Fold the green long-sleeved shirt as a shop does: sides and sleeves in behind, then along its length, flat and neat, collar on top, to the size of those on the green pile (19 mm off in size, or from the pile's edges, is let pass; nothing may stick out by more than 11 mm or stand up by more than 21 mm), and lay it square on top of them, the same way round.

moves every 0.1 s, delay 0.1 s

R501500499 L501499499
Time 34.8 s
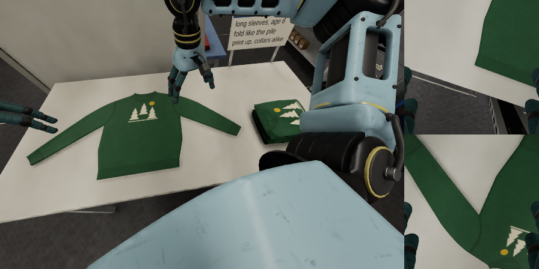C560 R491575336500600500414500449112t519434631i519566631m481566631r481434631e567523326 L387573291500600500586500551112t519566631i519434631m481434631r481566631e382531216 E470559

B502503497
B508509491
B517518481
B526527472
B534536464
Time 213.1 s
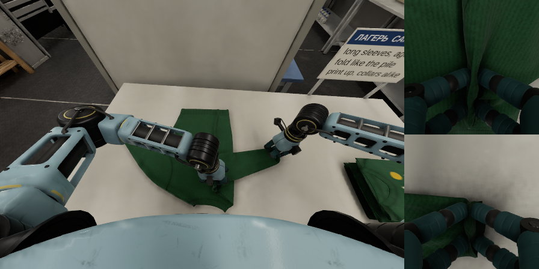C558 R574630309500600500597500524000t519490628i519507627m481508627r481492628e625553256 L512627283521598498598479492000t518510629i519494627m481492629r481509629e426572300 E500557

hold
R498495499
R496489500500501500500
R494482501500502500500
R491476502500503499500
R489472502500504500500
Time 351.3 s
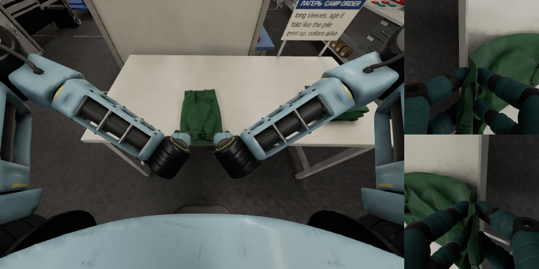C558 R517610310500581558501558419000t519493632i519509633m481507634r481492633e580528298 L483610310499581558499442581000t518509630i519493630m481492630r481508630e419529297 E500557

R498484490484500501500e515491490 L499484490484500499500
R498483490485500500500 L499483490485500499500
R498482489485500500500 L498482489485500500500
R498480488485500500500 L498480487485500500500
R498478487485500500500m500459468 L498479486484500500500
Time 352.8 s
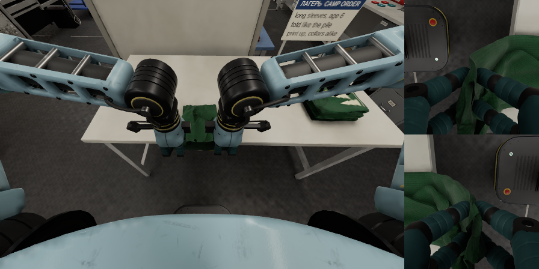C558 R515591297500600509501509400000t519493632i519509633m481508634r481492633e590523292 L481591297500600509499491600000t518509630i519493630m481491631r481508630e406525289 E500557

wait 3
L500500499
L500501499
hold
hold
R500499499
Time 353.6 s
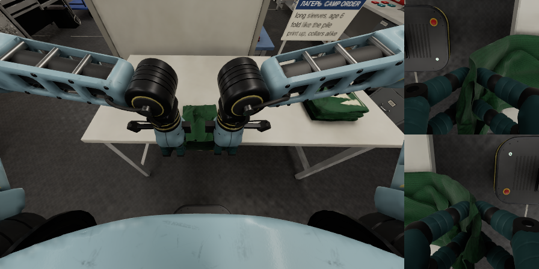C558 R515590297500600509501509400000t519493632i519509633m481508634r481492633e590523291 L481591297500600509499491600000t518509630i519493630m481491631r481508630e406525289 E500557

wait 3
R500499496499500500500 L500499496499500500500
R500499494498500500500 L500498493
R499498490497500500500 L499498490498500500500
R499498488497500500500 L499497488497500500500
R499497486496500500500 L499497486496500500500e498497497
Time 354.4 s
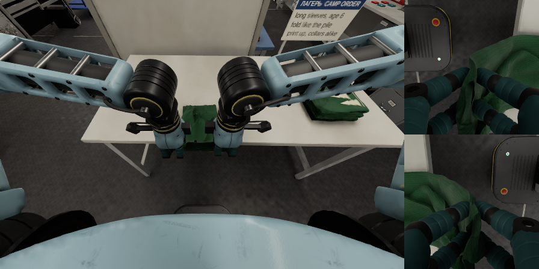C558 R515590295500600507501507400000t519493632i519509633m481508634r481492633e590523291 L481590295500600508499492600000t518509630i519493630m481491631r481508630e406524289 E500557

R499497486496500500500 L499497486495500500500
R499497487496500500500 L499497487
R499498489497500500500 L499497489497501500500
R499499492
hold
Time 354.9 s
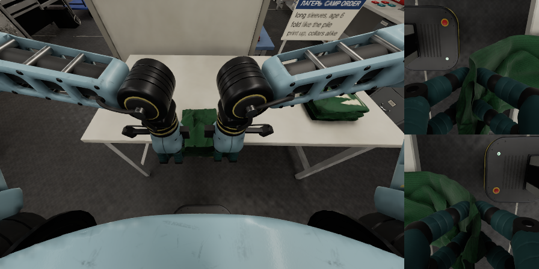C558 R514589291500600503501503400000t519493632i519509633m481508634r481492633e590523292 L481589290500600503499497600000t518509630i519493630m481491631r481508630e405523288 E500557

L500500498499500500500
hold
hold
hold
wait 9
R500496504 L499496504
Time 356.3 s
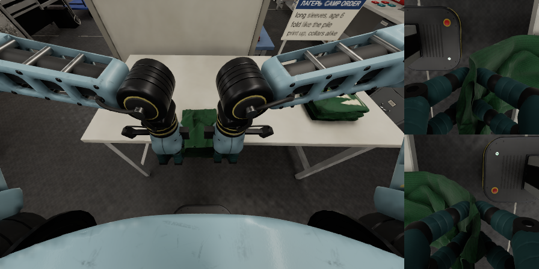C558 R514589290500600502501502400000t519493632i519509633m481508634r481492633e590523292 L481589290500600502499498600000t518509630i519493630m481491631r481508630e405523288 E500557

R500491510499500500500 L499492509
R500486517 L499487516499500500500
R500484521 L499484521
R500484521499500500500 L500483521
R500486518e499496499 L500485519499500500500
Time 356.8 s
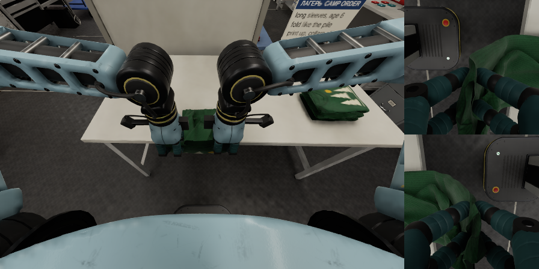C558 R514585295500600501501501400000t519493632i519509633m481508634r481492633e590523291 L480586295500600501499499600000t518509630i519493630m481491631r481508630e405524287 E500557

R500490512 L500490512
L500494506
hold
hold
hold
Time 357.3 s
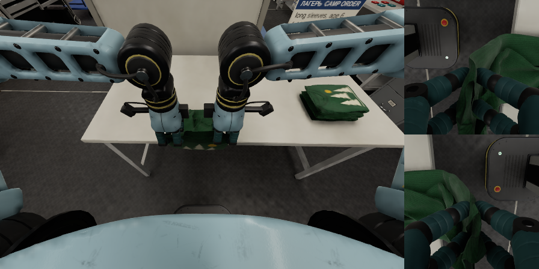C558 R514582299500600500501500400000t519493632i519509633m481508634r481492633e590522291 L480583299500600500499500600000t518509630i519493630m481491631r481508630e405523287 E500557

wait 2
B507500500
B519500500
R500500501 B533500500
B541500500
B544500500
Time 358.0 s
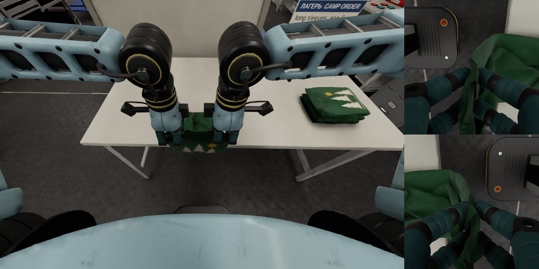C558 R514582300500600501501501400000t519493632i519509633m481508634r481492633e590522293 L480582300500600500499500600000t518509630i519493630m481491631r481508630e405524290 E500557

B541500500
B531500500
B517500500
hold
hold
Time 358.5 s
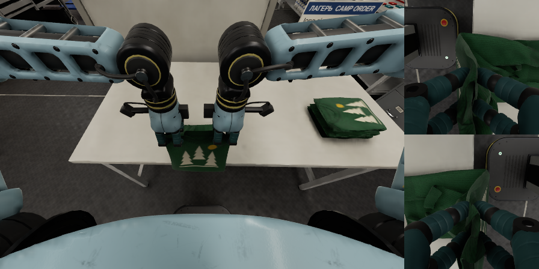C558 R514582298500600500501500400000t519493632i519509633m481508634r481492633e590522289 L480583298500600499499501600000t518509630i519493630m481491631r481508630e405523285 E500557

hold
hold
hold
hold
hold
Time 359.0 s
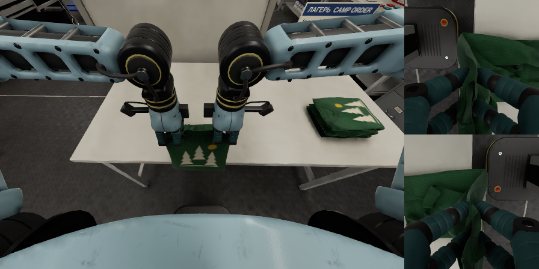C558 R514582299500600500501500400000t519493632i519509633m481508634r481492633e590522291 L480583299500600500499500600000t518509630i519493630m481491631r481508630e405523287 E500557

hold
hold
hold
R500500500 L500500500
R500501503499500500500 L500501503499500500500
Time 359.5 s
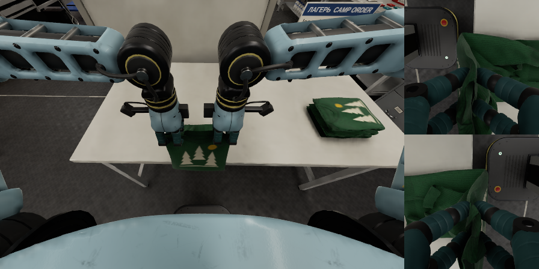C558 R514582299500600500501500400000t519493632i519509633m481508634r481492633e590522291 L480583299500600500499500600000t518509630i519493630m481491631r481508630e405523287 E500557

R500502507497500500500 L500502507498500500500
R500504513496499500500 L500503513496500500500
R500505519494499500500 L500505518494499500500
R500507523493499500500 L500507522493499500500
R500509525492499500500 L500508524492499500500
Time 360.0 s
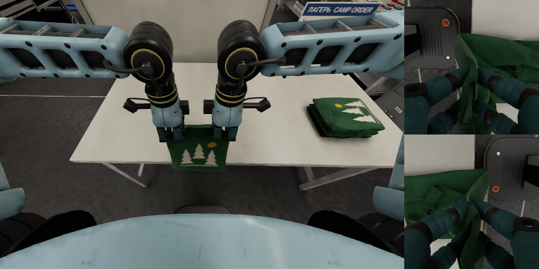C558 R514583303500600497501497400000t519493632i519509633m481508634r481492633e589524293 L480583302500600496499504600000t518509630i519493630m481491631r481508630e406525289 E500557

R500510526491499500500 L500509525492499500500
R500511526491499500500 L500510525491499500500
R500511525491500500500 L500511524491499500500
R500512524492500500500 L500512523491500500500
R500513522492500500500 L500513521492500500500
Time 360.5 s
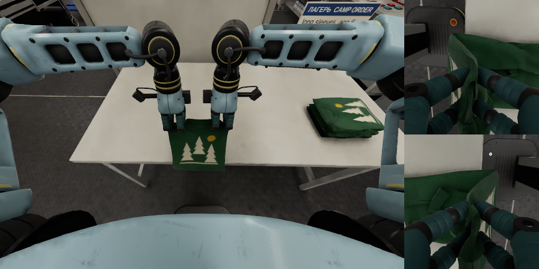C558 R514587313500599484503484401000t519493632i519509633m481508634r481492633e586529296 L480587312500599484498516599000t518509630i519493630m481491631r481507630e409529292 E500557

R500514520492499500500 L500514520492500500500m500534476
R500516519491499501500 L499516518492499500500
R500518519491499500500 L499518518491499500500
R500520518491500500500 L499520518491499500500
R500521518491500500500 L500521517491500500500i500533476
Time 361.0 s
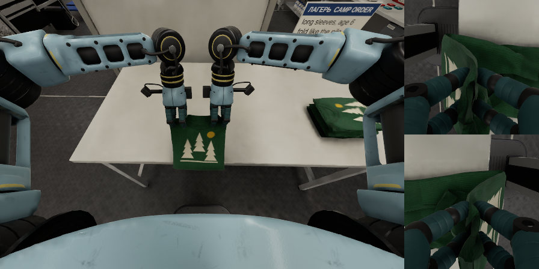C558 R513593321500596472503472404000t519493632i519509633m481508634r481492633e580534300 L480593320500596472497528596000t518509630i519493630m481491631r481507629e414534296 E500557

R500522516491500500500 L500522516491500500500
R500522516492500501500 L500522515492500500500
R500522514492500500500 L500522514492500500500
R499521514492500500500 L499521514492500500500
R500521513492500500500 L500521513493500500500
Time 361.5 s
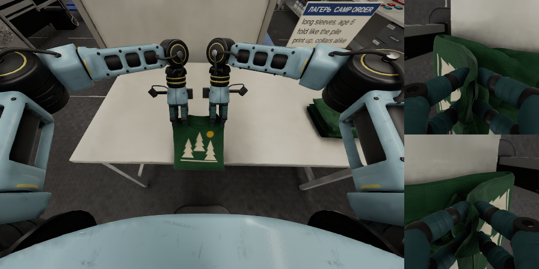C558 R513601327500592460503460408000t519493632i519509633m481508634r481492633e574541303 L480601326501592460497540592000t518509630i519493630m481491631r481507629e420541300 E500557

R500521512493500500500 L500521512493500500500
R500522511493500500500 L500522511493500500500
R500522510493500500500 L500522510493500500500
R500521510493500500500 L500521510493500500500
R500520509494500500500 L500520509494500500500
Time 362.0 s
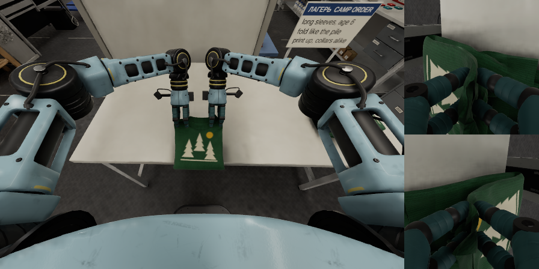C558 R513610332501587451503451413000t519494632i519509633m481508634r481492633e565549305 L480610331501587451497549587000t518509630i519493630m481491631r481507629e428548303 E500557

R500517507495500500500 L500516507495500500500
R501513505496500500500 L500513505496500500500
R501508502 L500508502
hold
hold
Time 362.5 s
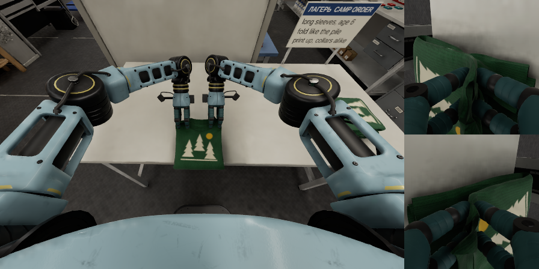C558 R513616335500583444503444417000t519494632i519509633m481508634r481492633e557555305 L480616334501583444497556583000t518509630i519493630m481491631r481507629e436554304 E500557

hold
hold
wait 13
R500502499 L500502499
R500506500 L500506500
R500510501 L500510501
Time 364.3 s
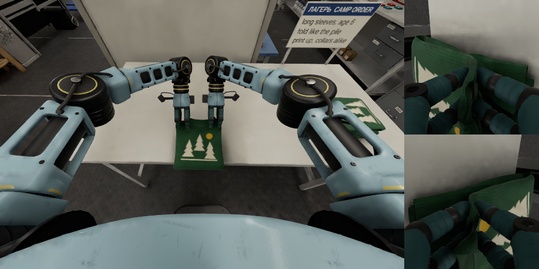C558 R513617336501583444503444417000t519494632i519509633m481508634r481492633e556555305 L480617335501583444497556583000t518509630i519493630m481491631r481507629e436554304 E500557

R501513502501499500500 L500513502501499501500
R501514502 L501514502
R501515502 L501515502
R501513502502500501500 L500513502
R501511501 L500511501501500500500
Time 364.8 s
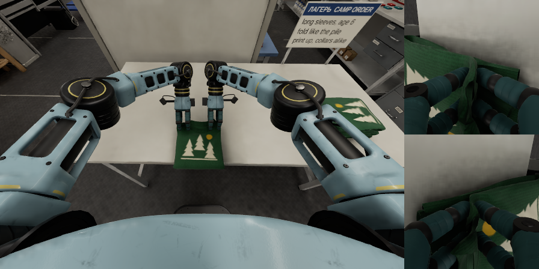C558 R513623337501583445504445417000t519494632i519509633m481508634r481492633e552559304 L480623336501583445496555583000t518509630i519493630m481491631r481507629e439557304 E500557

R501507500 L500507500
hold
R500501499
hold
hold
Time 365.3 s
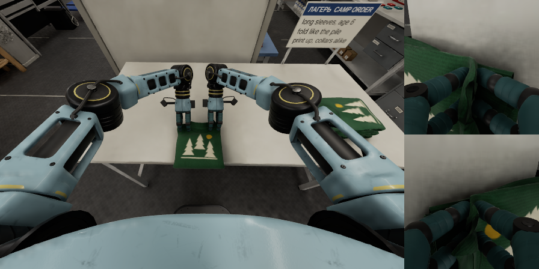C558 R513625338500584446504446416000t519494632i519509633m481508634r481492633e552560304 L480625336501584445496555584000t518509630i519493630m481491631r481507629e440558304 E500557

hold
hold
hold
R501499497
L500499498
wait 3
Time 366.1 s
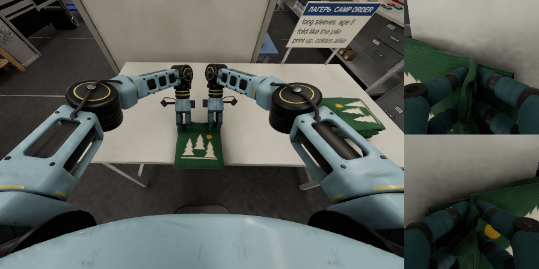C558 R513625338500584446504446416000t519494632i519509633m481508634r481492633e552560304 L480625336501584445496555584000t518509630i519493630m481491631r481507629e440558304 E500557

hold
Rt500525485i500463474m500461472r500538473 Lt500482491i500528482m500529482r500474484
Rt500514492i500476486m500476485r500524486 Lt500484492i500525485m500526484r500477486
Rt500500498i500496496m500496495r500504496 L500499499501500500500t500488495i500519490m500520489r500482491
R500499499t500497499i500501498m500502497r500498498 Lt500498499i500504497m500506496r500496498
R500498499501500500500t500492499i500506498m500507497r500492498 L499498499t500504501i500494500m500496500r500506501
Rt500493500i500505499m500506498r500493499 L500498499501500500500t500508501i500490501m500492500r500510502
R501498499502500500500t500490500i500508499m500509499r500491499 L500498499502500500500t500509501i500489501m500491501r500511502
R501498499t500494500i500507500m500506500r500494500 L500498500t500507501i500491501m500492501r500509502
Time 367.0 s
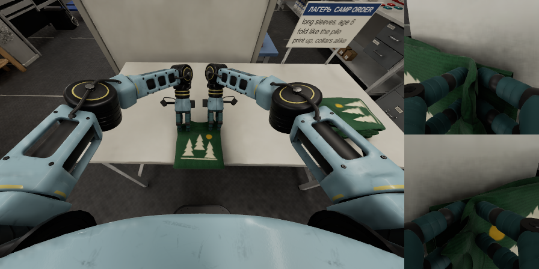C558 R513624338500584446504446416009t519487631i519513631m481513631r481487631e553559304 L480624336501584446496554584007t518512630i519489630m481488631r481511630e439558304 E500557

R501498500502500500500t500496500 L500498500502500500500i500495500r500505500
R500498500502500500500t500497501i500504501m500504501r500496501 L500498501502500500500t500503500i500497500m500496500r500504500
R500498502503500500500t500498500 L500498502503500500500m500498500
R500498504504500500500t500497500i500503500m500504500r500497500 L499497505504500500500t500503500i500498500m500497500r500503500
R500497508505500500500m500502500 L499497508505500500500i500498500
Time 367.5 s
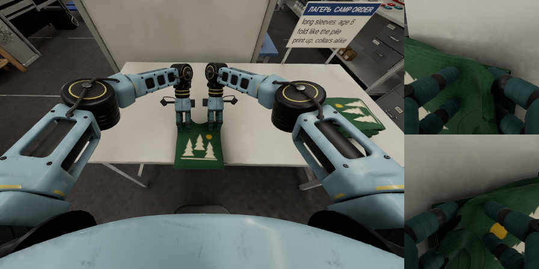C558 R513624339500586448504448415024t519480631i519520631m481520631r481480631e554559304 L480624337501586448496552586024t518520631i519480631m481480631r481520631e438557304 E500557

R500497511506500500500t500498500i500503500m500503500r500497500 L499497511506500500500t500502500i500497500m500497500r500502500
R500497513507500500500r500498500 L500498512507500500500i500498500
R500497513508500500500t500498500i500502500r500498500 L500497513507500500500t500502500i500498500r500502500
R501496513508500500500 L500497513508500500500
R501496512508500500500m500502500r500498500 L500496514508500500500i500499500m500499500r500502500
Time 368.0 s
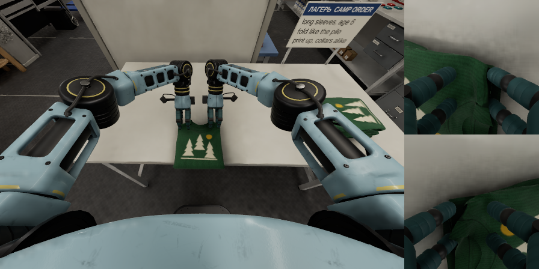C558 R513623344500590456504456410030t519477631i519523631m481523631r481477631e553557304 L480623342501590456496544590030t518523631i519477631m481477631r481523631e439555304 E500557

R501495512508501499500i500501500 L500495514508501500500i500499500
R500495511508501499500t500499500i500502500 L500494513508501500500t500501500i500498500m500498500
R500494510508501499500r500499500 L500494511508501500500r500501500
R501492507508501500500t500498500i500502500m500502500r500498500 L500492508508501500500t500502500i500498500m500498500r500502500
R501488503509501500500 L500488503508501499500
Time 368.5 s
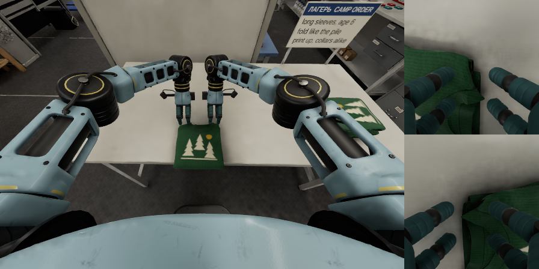C558 R513622349501593464503464407033t519475631i519525631m481525631r481475631e553555304 L480622348500593464497536593033t518524631i519475631m481475631r481525631e439554304 E500557

R501483498509501500500t500498500i500502500m500502500r500498500 L499483499509501499500t500502500i500498500m500498500r500502500
R501477495510501500500m500502500r500498500 L499478496510501499500t500502500
R501473492509501500500t500498500i500502500m500502500r500498500 L498473494510501500500t500502500i500498500m500498500r500502500e477476496
R502473491508501500500 L499473494509501500500e482477496
R502476492507501500500 L498476494507501500500e486480496
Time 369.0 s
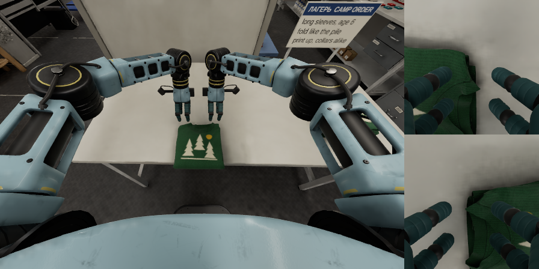C558 R513616349501597476502476403038t519473631i519527631m481527631r481473631e562548305 L479616349500597476498524597038t518527631i519473631m481473632r481527631e431547303 E500557

R501483494e511486497 L499484495
Re504492498 L499491497
hold
hold
hold
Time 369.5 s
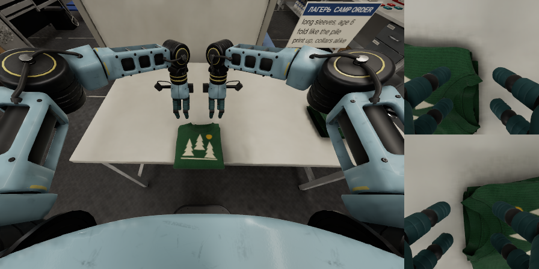C558 R513609348500598483501483402039t519472631i519528631m481528631r481472631e567542304 L479609348500598482499518598039t518528631i519472631m481472632r481528631e427542302 E500557

hold
B496500500
B484501500
B468503500
B454504500
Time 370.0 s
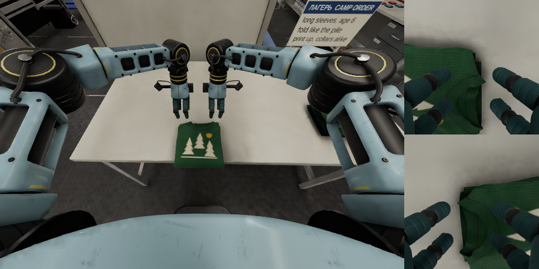C559 R513610347500598482501482402039t519472631i519528631m481528631r481472631e567542303 L479610347500598481499519598039t518528631i519472631m481472632r481528631e427541301 E500557

B446504500
B446504500
B454504500
L500502503500500500500 B468503500
B485501500
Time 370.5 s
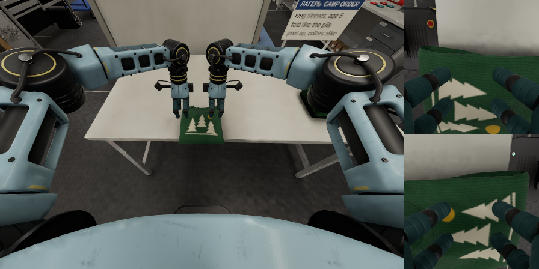C558 R513609349500599483501483401039t519472631i519528631m481528631r481472631e567542308 L479609349500598483499517598039t518528631i519472631m481472632r481528631e427542306 E500557

hold
hold
hold
hold
L500497495
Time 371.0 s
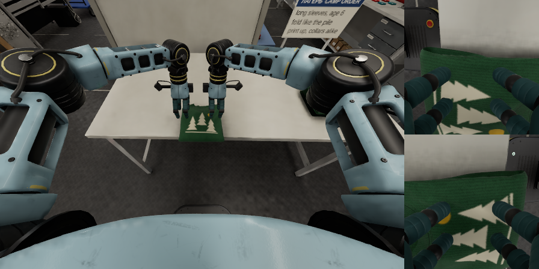C558 R513610348500598482501482402039t519472631i519528631m481528631r481472631e567542303 L479610347500598482499518598039t518528631i519472631m481472632r481528631e427542301 E500557

hold
hold
hold
hold
hold
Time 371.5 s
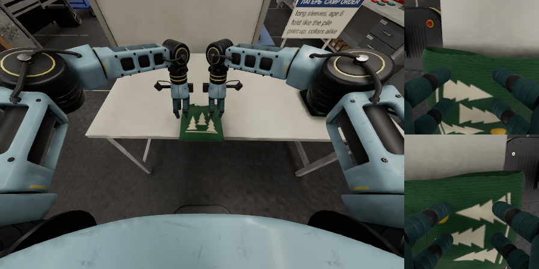C558 R513609348500598482501482402039t519472631i519528631m481528631r481472631e567542304 L479609347500598482499518598039t518528631i519472631m481472632r481528631e427542302 E500557

R500499495503500500500i500501500m500501500r500499500 L501499495503500500500t500501500i500499500m500499500r500501500
R501500492506500500500t500498500i500502500m500502500r500498500 L502499492506500500500t500502500i500498500m500498500r500502500
R501500488510500500500 L503500488510500500500
R502499484513500500500t500497500i500503500m500502500r500497500 L504499484513500500500t500502500i500497500m500497500r500502500
R501499480517500500500i500502500m500502500r500498500 L505500480516500500500r500502500
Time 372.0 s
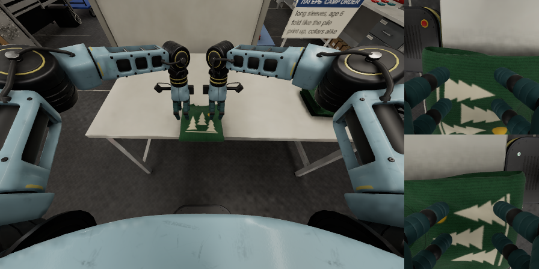C558 R514609345501600491501491400043t519470631i519529631m481529631r481471631e572540303 L480609345500600491499509600043t518530631i519471631m481471631r481529631e423539300 E500557

R501500478519500500500t500497500i500503500m500503500r500497500 L506500477518500500500t500503500i500497500m500497500r500503500
R501500476520500501500t500498500 L506500475520500500500
R501500474521500501500t500497500i500503500m500504500r500497500 L506500474522500500500t500503500i500497500m500497500r500504500
R501500473522500501500i500503500 L506501473522500500500
R501501472522500500500t500497500i500504500m500504500r500496500 L505501473522500500500t500503500i500496500m500496500r500504500
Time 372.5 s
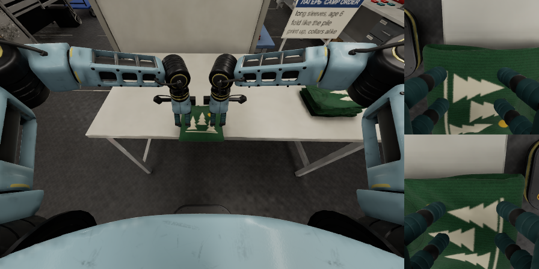C558 R514610338500599515501515401049t519467631i519532631m481533631r481468631e580534300 L482610338499599515499485599049t518533631i519468631m481468631r481533631e417534298 E500557

R500501473522500500500r500497500 L504501473522500499500
R500502474521500500500t500497500i500504500m500503500r500496500 L503501474522500499500t500504500i500496500m500496500r500503500
R500503474521500500500 L502503474521500499500
R500504474521500500500t500496500i500504500m500504500r500496500e494492500 L501504474520500500500t500504500i500496500m500496500r500504500e507493501
R500506473521500500500e488496503 L501506473520501500500e513496504
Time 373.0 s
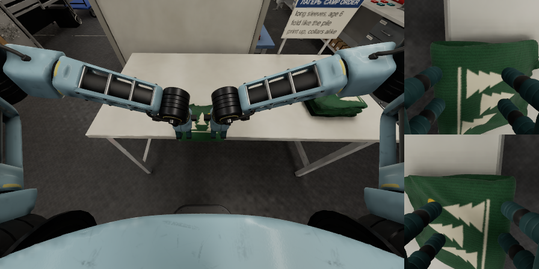C558 R515610329500590544501544410057t519463631i519537631m481536631r481463631e584529297 L483610329499590544499456590057t518537631i519463631m481463631r481536631e414530295 E500557

R500508472521500501500t500496500i500504500m500505500r500496500e483500506 L500508472521501500500t500504500i500496500m500496500r500505500
R499510472520500501500 L501510472521500500500r500503500
R499512474520500501500t500496500i500504500m500504500r500496500 L501512474521500500500t500504500i500496500m500496500r500504500
R500513479520500500500 L501513479520500500500
R500515484519500500500t500496500i500504500m500504500r500495500 L501514484519500500500t500504500i500495500m500495500r500504500
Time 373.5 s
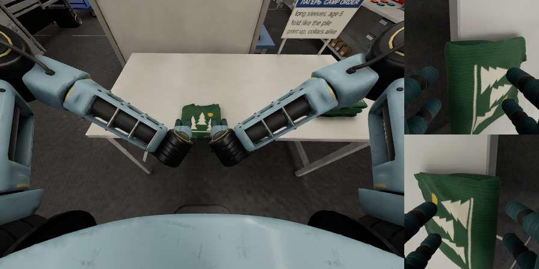C558 R515613320500574567501567426066t519458631i519541631m481541631r481459631e577529300 L483614320499574567500433574067t518542631i519459631m481459631r481541631e421530298 E500557

R499517490518500500500 L501517490518500500500
R499521494518500500500t500496500i500505500m500504500r500495500 L500520494518500499500t500504500i500495500m500495500r500504500
R499525497517500500500m500503500r500497500 L500525498517500500500i500497500
R500527499516500500500t500497500i500504500m500504500r500497500 L500527499516500500500t500503500i500497500m500497500r500504500e535533507
R499526500514499501500 L501526500514501500500
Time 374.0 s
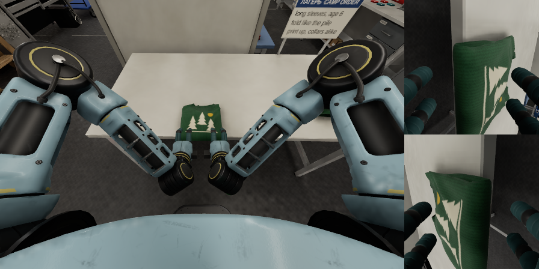C558 R515621317500556583501583444076t519453631i519546631m481546631r481454631e564539304 L483621317499556583499417556077t518547631i519454631m481454632r481546631e434540303 E500557

R500523500512499501500m500502500 L501523499511501500500
R500515499 L501515499
R500508499504500500500 L500508499504500500500
hold
L500501499
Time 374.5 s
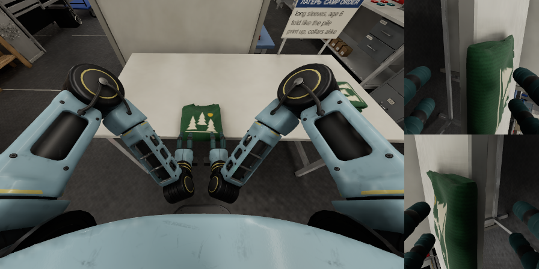C558 R514628318499545589500589455079t519452631i519548631m481548631r481453631e556550305 L483628317499546589500411546079t518548631i519453631m481453632r481548631e443550304 E500557

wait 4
R500500500
L500500500
hold
R500500500
hold
hold
R500500505e500496500 L500499505
